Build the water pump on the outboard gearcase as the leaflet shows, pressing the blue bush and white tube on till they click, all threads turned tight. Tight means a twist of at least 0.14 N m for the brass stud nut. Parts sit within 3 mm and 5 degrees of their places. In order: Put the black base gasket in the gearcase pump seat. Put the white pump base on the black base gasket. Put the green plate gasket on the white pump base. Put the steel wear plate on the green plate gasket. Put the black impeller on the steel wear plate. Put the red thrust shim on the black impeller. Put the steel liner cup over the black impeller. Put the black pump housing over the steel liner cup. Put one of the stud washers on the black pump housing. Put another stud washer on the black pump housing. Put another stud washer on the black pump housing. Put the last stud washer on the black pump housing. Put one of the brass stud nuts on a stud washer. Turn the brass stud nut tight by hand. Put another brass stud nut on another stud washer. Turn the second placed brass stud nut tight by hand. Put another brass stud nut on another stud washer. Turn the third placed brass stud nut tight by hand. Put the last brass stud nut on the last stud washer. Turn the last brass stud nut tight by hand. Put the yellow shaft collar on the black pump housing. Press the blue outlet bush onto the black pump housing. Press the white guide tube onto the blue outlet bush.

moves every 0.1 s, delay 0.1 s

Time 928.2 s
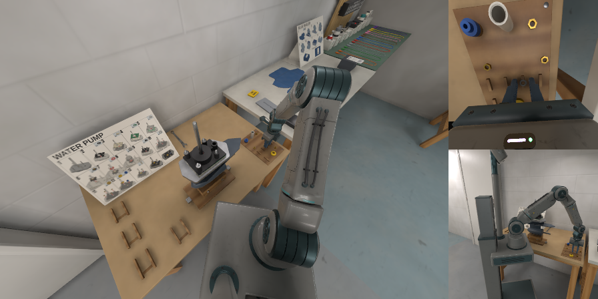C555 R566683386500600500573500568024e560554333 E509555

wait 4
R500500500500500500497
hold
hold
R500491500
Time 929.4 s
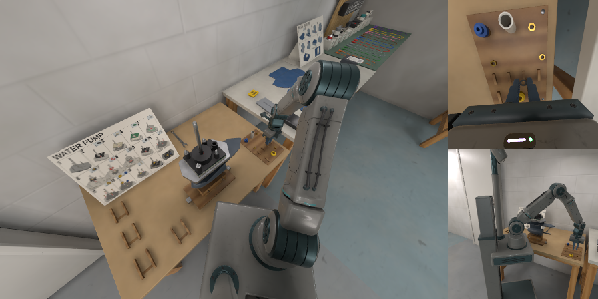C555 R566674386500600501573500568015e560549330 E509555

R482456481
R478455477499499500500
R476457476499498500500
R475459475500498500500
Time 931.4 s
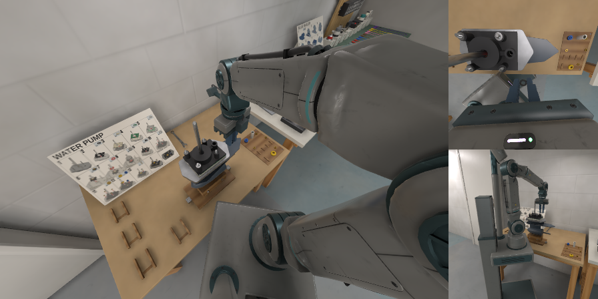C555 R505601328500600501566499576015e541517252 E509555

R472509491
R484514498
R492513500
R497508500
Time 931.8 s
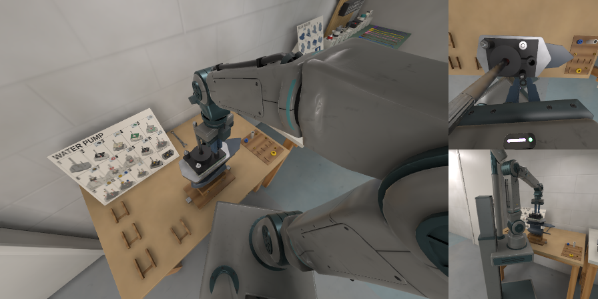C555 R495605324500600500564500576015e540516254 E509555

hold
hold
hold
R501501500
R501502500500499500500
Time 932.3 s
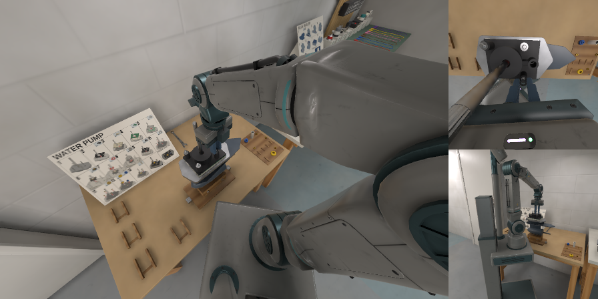C555 R494606324500600500564500576015e540516256 E509555

R500502500
hold
R500501500
hold
R500501500
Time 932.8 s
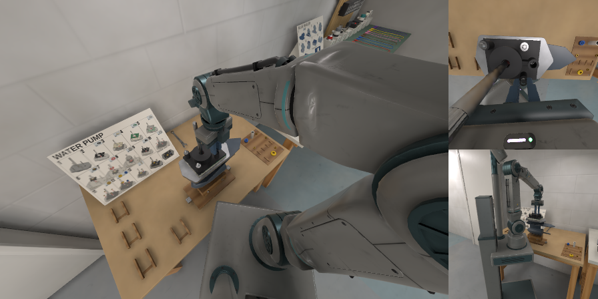C555 R494607324500600500564500577015e540516256 E509555

hold
hold
R501500500
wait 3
R500500500
R500501500
hold
hold
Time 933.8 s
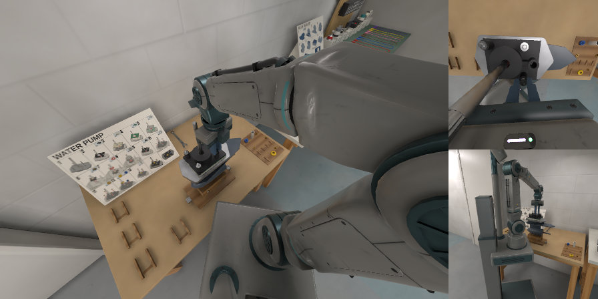C555 R494607324499600500564500577015e540516256 E509555

hold
R500501500
R500502500
R500503500
R500504500
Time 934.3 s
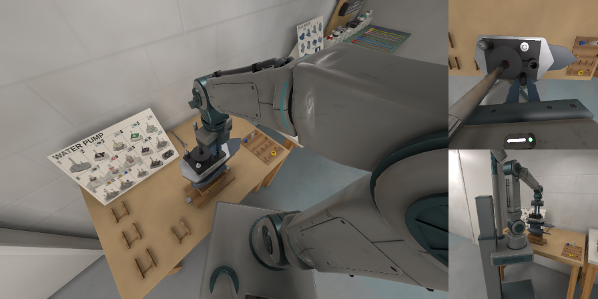C555 R494608324500600500564500577015e540516256 E509555

R500504500
R501504500
R501503500
hold
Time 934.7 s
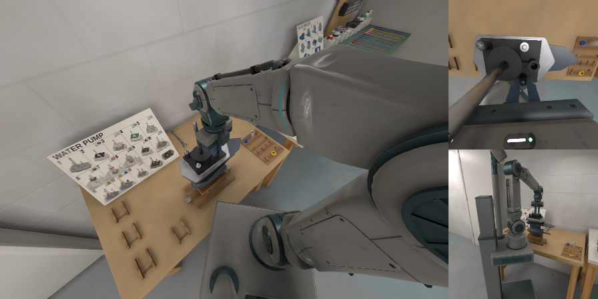C555 R494610324500600500564500577015e540516257 E509555

hold
hold
R500500500500500500508
hold
hold
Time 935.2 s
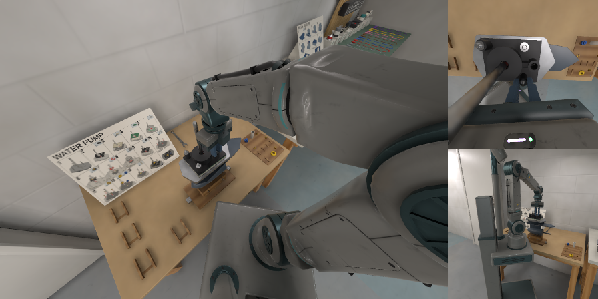C555 R494610324499600500564500577023e540516257 E509555

hold
R501495499
R503487499
R510482503501497501500
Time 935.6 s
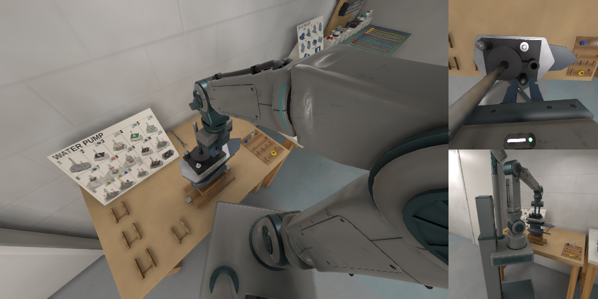C555 R494609324500600500564500577023e540516257 E509555

R520482508501490501500
R528488518501484501500
R531498531500482501500
R532508540500482500500
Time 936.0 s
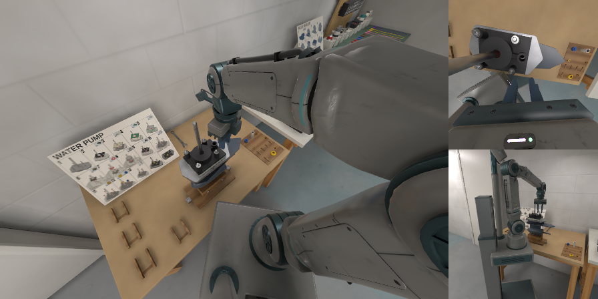C555 R503603330498600501550500586023e541517253 E509555

R531513543501483500500
R529516542501483501500
R527519542501483501500
R526524542501482501500
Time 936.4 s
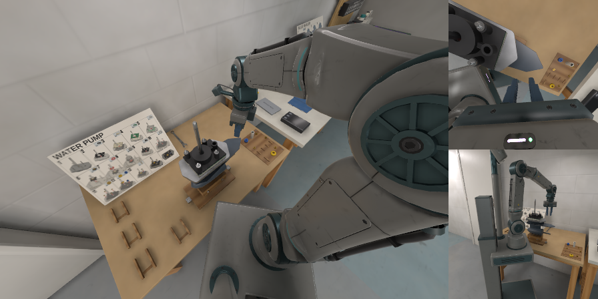C555 R516608347497600501527500596023e541517267 E509555

R525526540501482501500
R524527539501483501500
R522529539500483501500
R521531538500483501500
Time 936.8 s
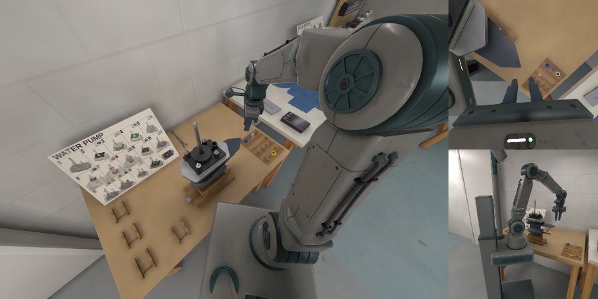C555 R526619364495600500502500600023e542520285 E509555

R521532537501483501500
R522532536501482501500
R521532536501482501500
R521533536500483501500
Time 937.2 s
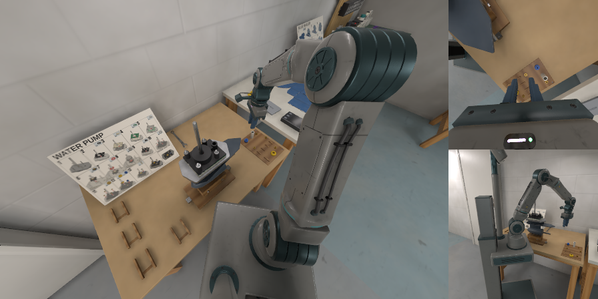C555 R535633380494600498476500597023e547527304 E509555

R521534535500483501500
R521534535500483501500
R520535535500483501500
R520536534500483501500
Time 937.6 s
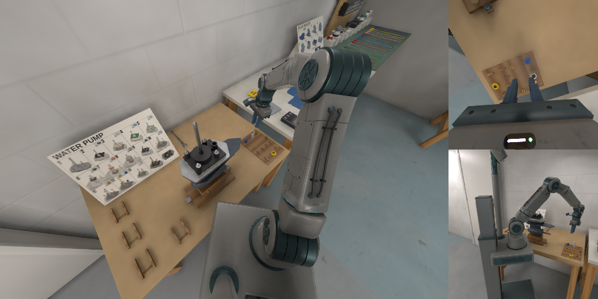C555 R544647395493600495452501588023e553540322 E509555

R520537533500483501500
R517539528500483501500
R514543522500484501500
R508540514500488501500
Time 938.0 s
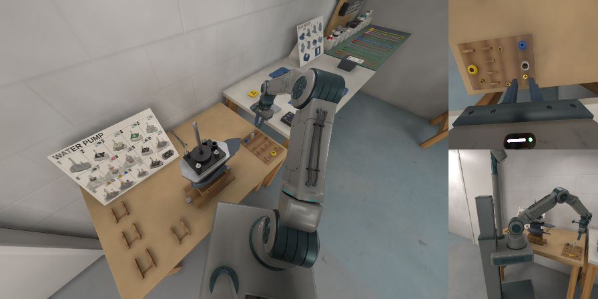C555 R551664408493599492432501573023e560557336 E509555

R503532506501494500500
R500520501
hold
R500502500500500500500
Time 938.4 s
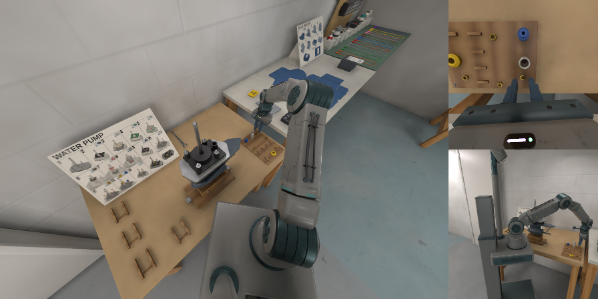C555 R553676410493599492426500567023e562568342 E509555

hold
hold
R500502500500501500500
R500506499500502500500
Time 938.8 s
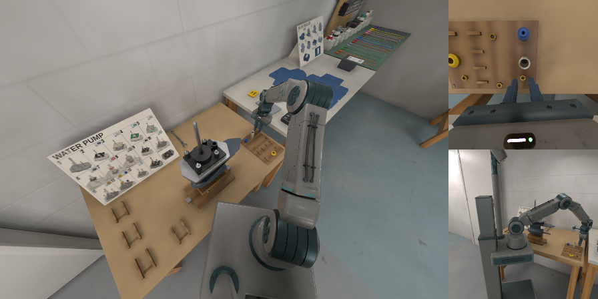C555 R553676410493599492426500567023e562568342 E509555

R500512499500503500500
R500515499500503500500
R500514499500502500500
R500510500
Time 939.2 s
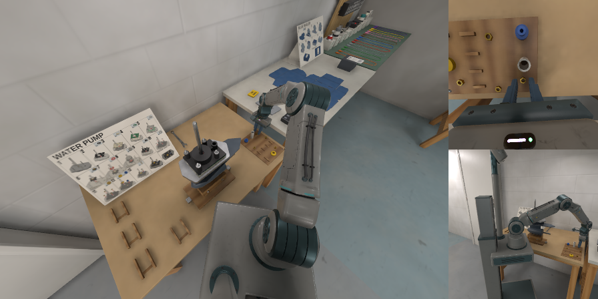C555 R553681410493599492428500570023e562570343 E509555

R500506500
R500504500
hold
R501501500
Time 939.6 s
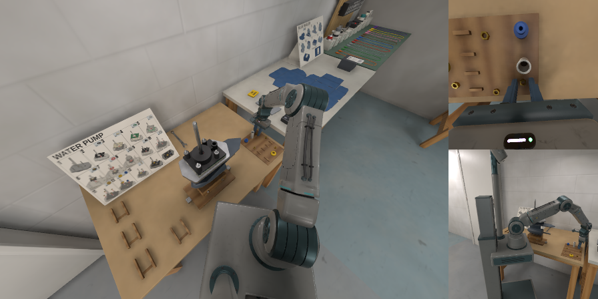C555 R553684410493599492429500570023e562572344 E509555

hold
hold
R500500500500500500487
hold
hold
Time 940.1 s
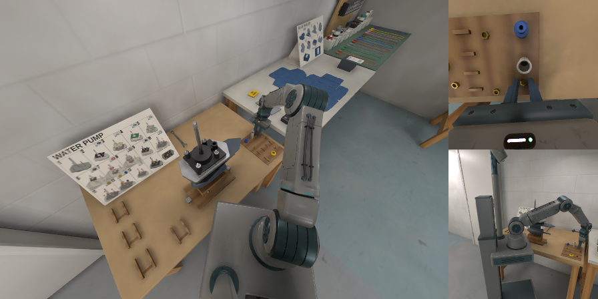C555 R553684410493599492429500570012e562572344 E509555

hold
hold
R500500500500500500497
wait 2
R500491500e497493497
R501481499500501500500e497487494
R503470498500504500500e499480490
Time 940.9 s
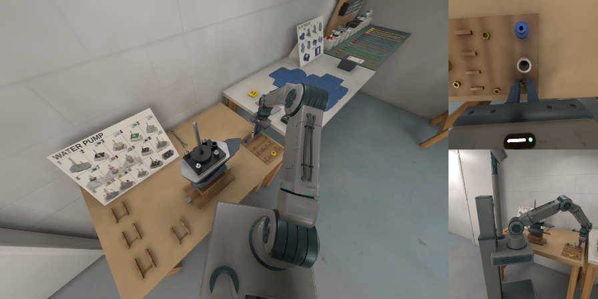C555 R553681410493599492429500570012e562572344 E509555

R503464495500507500500e500475487
R497456492500509500500e496468482
R490451488500509500500e492465478
R485449486500509500500
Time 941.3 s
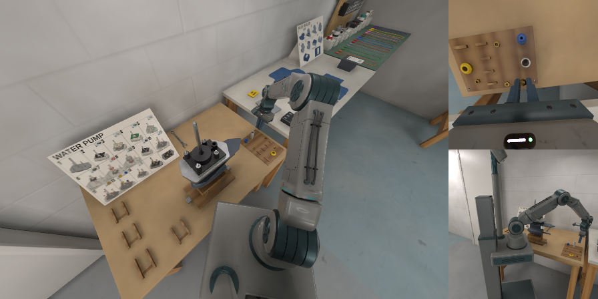C555 R553665408492600494437500577012e561561339 E509555

R484449486500509500500
R484449486499509500500
R484449485499509501500
R484450485500510501500
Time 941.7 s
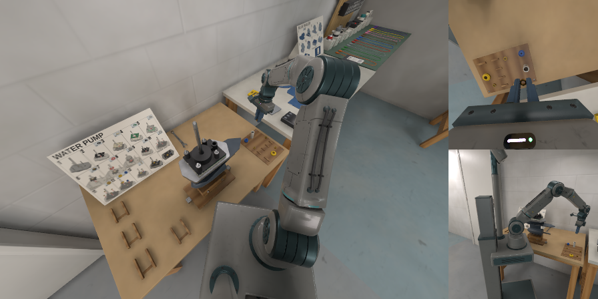C555 R546643402492600495448500585012e557546328 E509555

R484450485500510500500
R483450486499509500500
R483450486499509500500
R483450486500509500500
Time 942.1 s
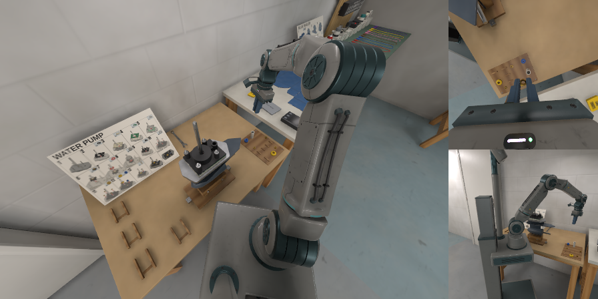C555 R539622395490599496460500592012e552536316 E509555

R483450485500509500500
R482450485499509500500
R483451485499509500500
R482452483500509500500
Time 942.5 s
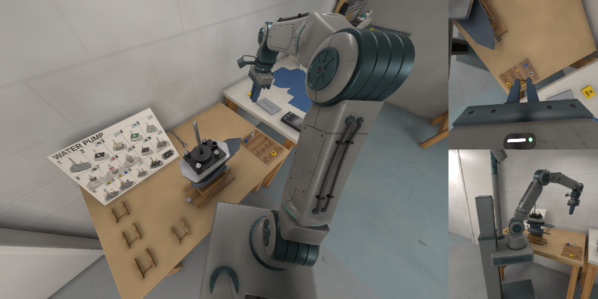C555 R532601389490599497473500596012e548528306 E509555

R481452482500509500500
R480453481500510500500
R479455480499510500500
R478456477499509501500
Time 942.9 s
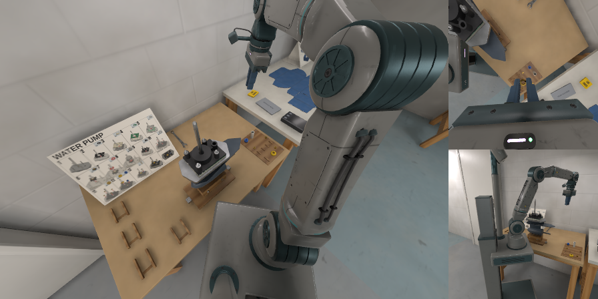C555 R524581381490600499487500599012e545524296 E509555

R477457475500509501500
R476459473500509500500
R475461471500509500500
R474465469500509500500
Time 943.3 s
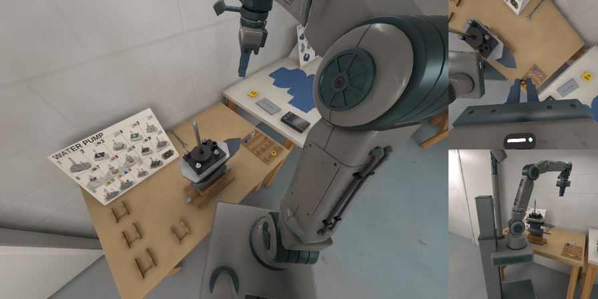C555 R514563370490599501500500600012e542520287 E509555

R473467466499509500500
R472471463499509500500
R470476462500509500500
R469482459500509500500
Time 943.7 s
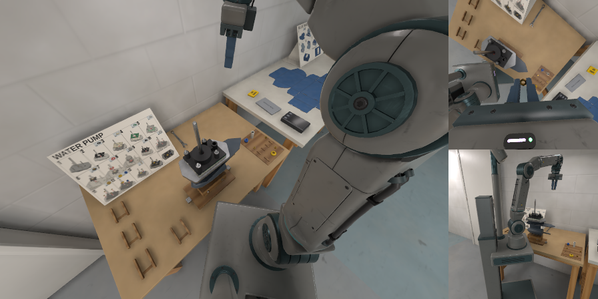C555 R502550356490599502514500599012e540518278 E509555

R470487457499510500500
R470493456499510501500
R470497455500509501500
R470502454500509500500
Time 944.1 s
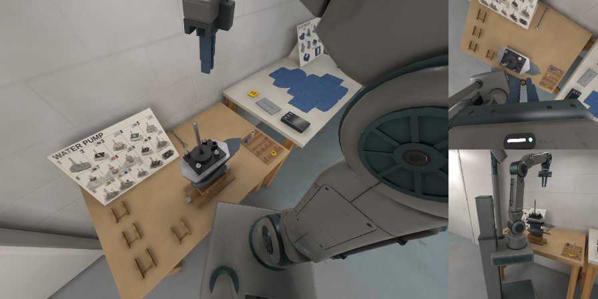C555 R489545337489599503528500596012e539517267 E509555

R471506454500509500500
R472510455500509500500
R473513455500509500500
R476519456499509500500
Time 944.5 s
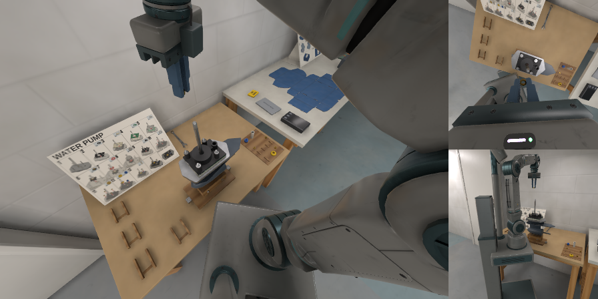C555 R477548318490599505541499591012e540516255 E509555

R480526459499509500500
R488535467500509501500
R496544476500509501500
R508549490500509500500
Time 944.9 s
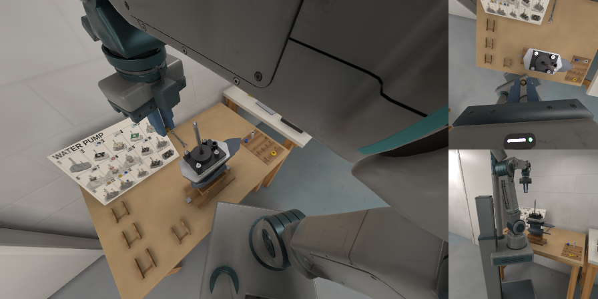C555 R470561302491599506553500585012e542517245 E509555

R516549502500508500500
R520549510
R521548513
R520549514
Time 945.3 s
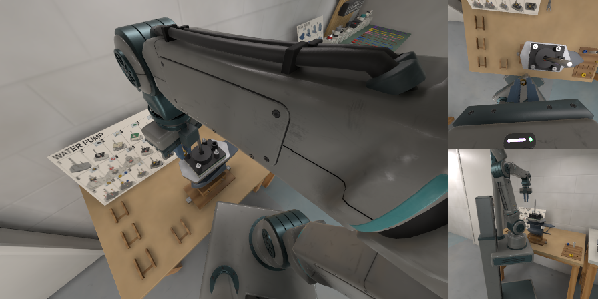C555 R477582303491599507560500580012e544519238 E509555

R517548514
R507539513
R497529512
R493521508
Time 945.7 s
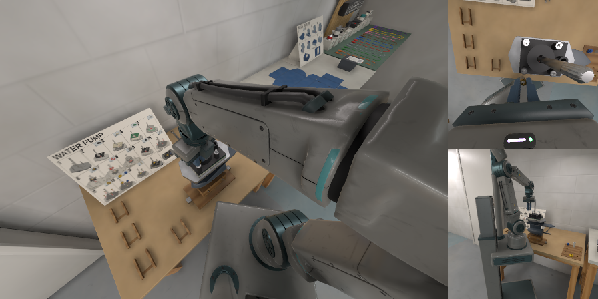C555 R481600309491599507560500580012e544518241 E509555

R495515504
R498507501
hold
hold
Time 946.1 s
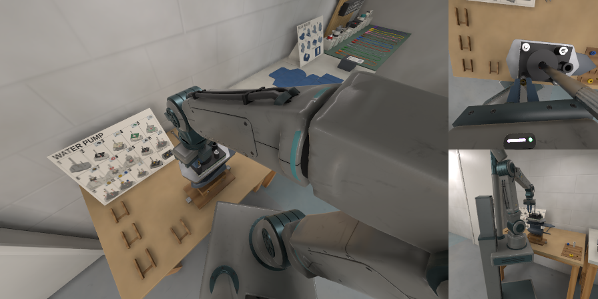C555 R480605311491599507560500580012e542517246 E509555

hold
R500501500
R500502500499501500500
R500502500
R500502501
R500502500
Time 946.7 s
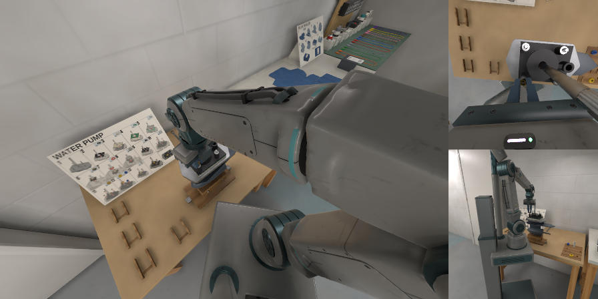C555 R480606310491599506560500580012e542517247 E509555

R500502500
R500502500
R500503500
R500503500
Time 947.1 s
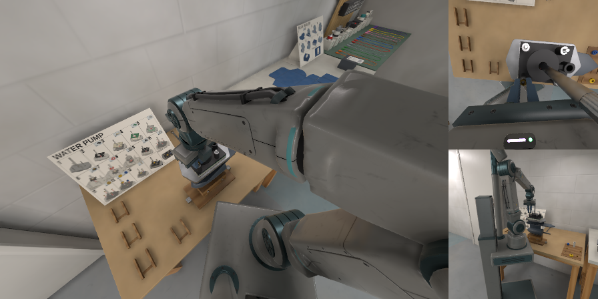C555 R480607311491599506560500580012e541517247 E509555

R500503500
hold
R501501500
hold
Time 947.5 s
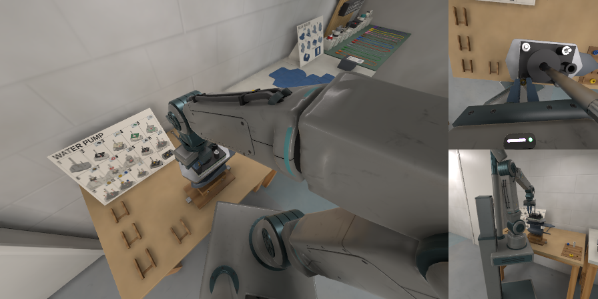C555 R480608311491599506560500580012e541517248 E509555

hold
R501500500500523500497
R500500500500546500500
R500500500500556500500
R500500500500556500500
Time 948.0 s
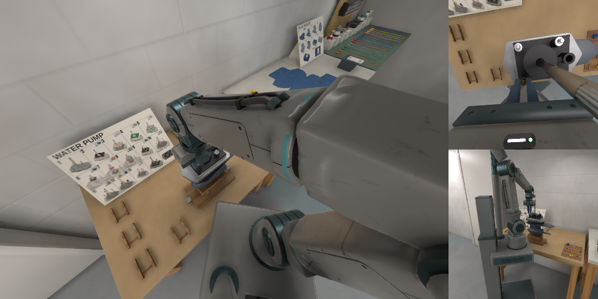C555 R479608311493599509582501557012e541517247 E509555

R500500500500557500500
R500500500500557500500
R500500500500557500500
R500500500500556500500
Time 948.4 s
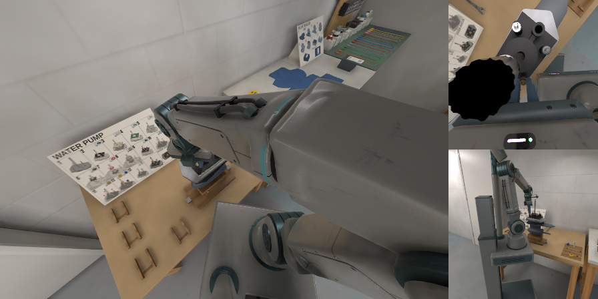C555 R479608311502599511598500479012e537517247 E509555

R501500500500556500500
R501500500500553500500
R501500500500534500500
R501500500500513500500
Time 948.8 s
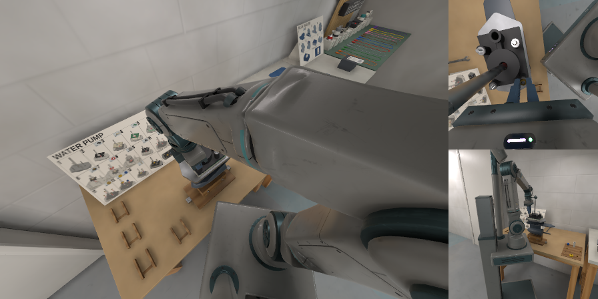C555 R479608311509599506553500415012e535517252 E509555

hold
hold
R501500500500476500507
R501500500500453500500
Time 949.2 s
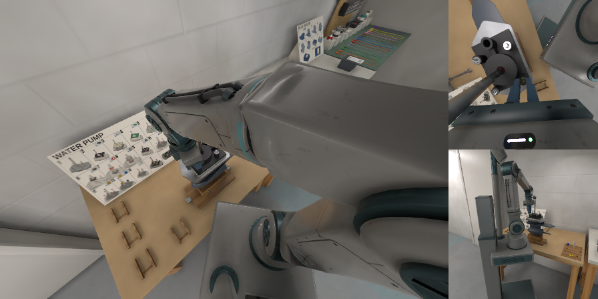C555 R479608311510599505542500409012e535517253 E509555

R501500500500443500500
R500500500500442500500
R500500500500442501500
R501500499500442500500
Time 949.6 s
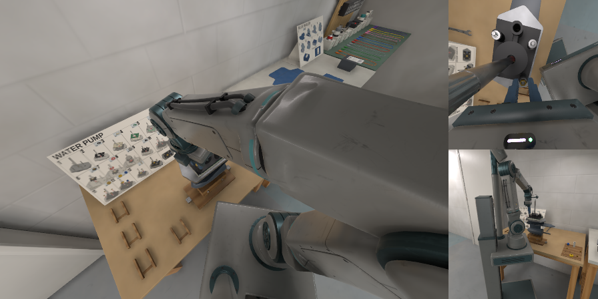C555 R479608311504599510592500462019e537517248 E509555

R501499500500443500500
R500500500500443500500
R500500500500442500500
R500500500500446500500
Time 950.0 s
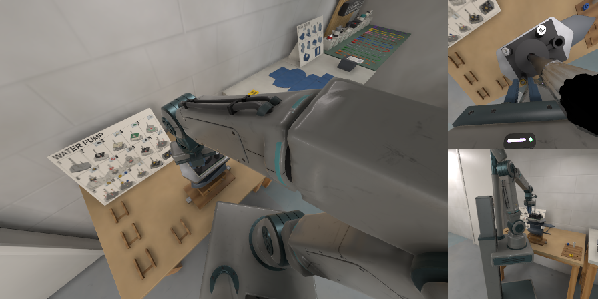C555 R480608310495599510590500543019e540517247 E509555

R501500501500466500500
R501500501500487500500
R500500500
hold
